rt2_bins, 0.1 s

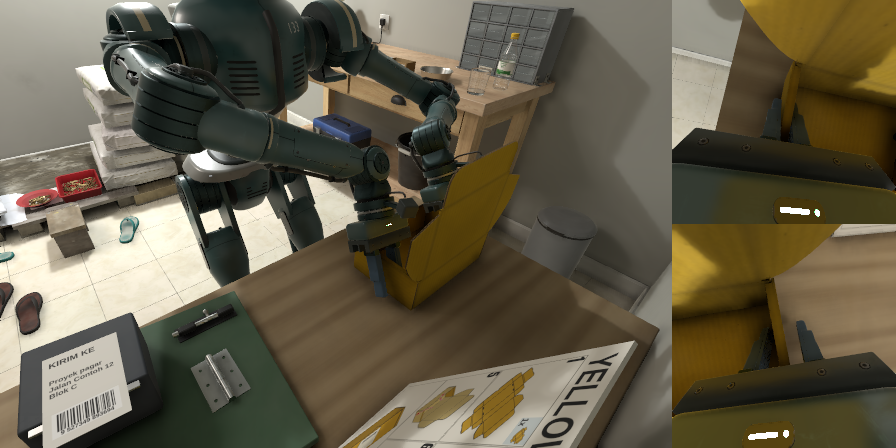R 531 -33 843, 53 -15 -84, 3 -98 20, 35. L 530 183 850, 57 2 -82, 2 -100 -1, 9. Base. Camera 797 -393 1286, -61 53 -59, 64 77 3

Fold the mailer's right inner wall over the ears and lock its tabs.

0 128 129 132 134 128 128 174 128 128 128 128 128 128 239 128 128 128
